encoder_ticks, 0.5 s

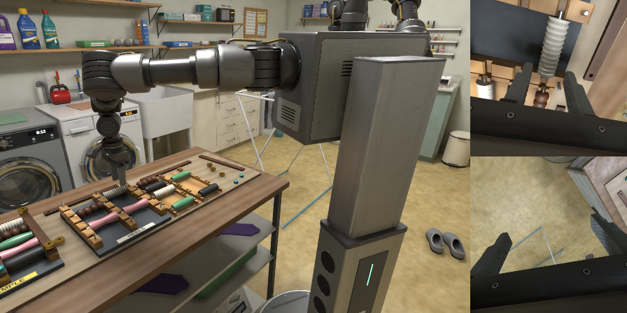R joints 135 33 -90 137 -76 43 -160, 338 -186 453, 0 0 -100, 0 100 0, 110. L joints 87 77 -114 82 -63 3 33, 391 643 90, 1 0 -100, 89 46 1, 44. Torso joints 834. Base. Camera -610 589 582, 85 -34 -40, -36 -93 1
3586,2420,1021,3604,1184,2539,223,110,3035,2926,750,2981,1336,2081,2421,44,834,0,0,2048

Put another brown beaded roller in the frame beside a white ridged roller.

3590,2419,1022,3602,1183,2543,223,110,3057,2823,727,3063,1338,2046,2597,44,832,0,0,2048
